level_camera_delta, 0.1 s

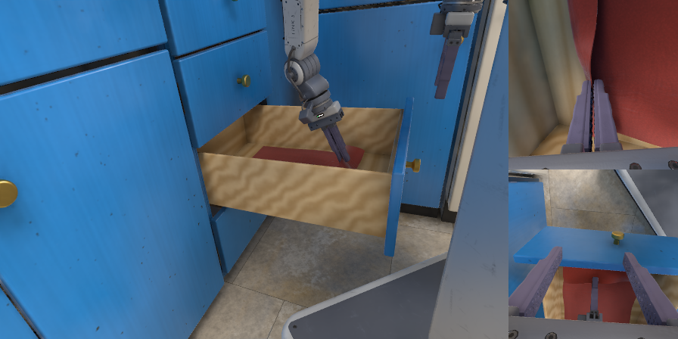R 359 200 636, -6 100 4, -44 1 -90, 78. L 182 376 702, 37 91 -17, -83 40 39, 2. Camera 742, -6 48 88, 99 12 0

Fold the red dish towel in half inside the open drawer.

R500500500 L465500515502500505498
